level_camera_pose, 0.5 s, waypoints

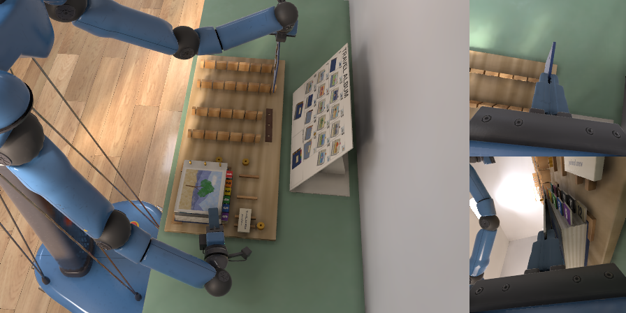R -60 1329 710, -8 9 99, -1 100 -10, 2. L 159 1192 1331, 1 84 54, 99 5 -9, 3. Base. Camera 1399, 0 82 57, 100 0 0
R485832427492509599499600490002 L540798583501584554599505491003 B500500500

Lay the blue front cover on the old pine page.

R485832426492509599499600491014 L534776583530580551595471491000
